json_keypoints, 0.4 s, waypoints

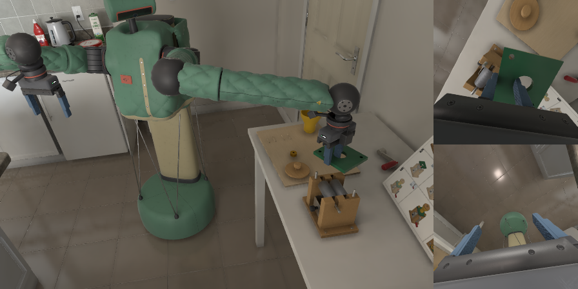R 684 1 361, 0 0 -100, 0 -100 0, 110. L 572 889 190, 0 0 -100, -73 68 0, 34. Base. Camera 1396 777 824, -77 -25 -58, -25 97 -8
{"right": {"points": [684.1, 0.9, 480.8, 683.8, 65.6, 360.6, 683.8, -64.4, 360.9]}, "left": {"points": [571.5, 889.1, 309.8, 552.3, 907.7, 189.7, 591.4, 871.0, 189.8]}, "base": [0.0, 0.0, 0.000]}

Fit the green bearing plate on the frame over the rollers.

{"right": {"points": [684.4, 0.7, 480.5, 684.3, 65.5, 360.4, 684.3, -64.5, 360.6]}, "left": {"points": [646.4, 866.6, 299.6, 638.4, 885.8, 179.7, 654.4, 848.8, 179.5]}, "base": [0.2, 0.0, 0.000]}
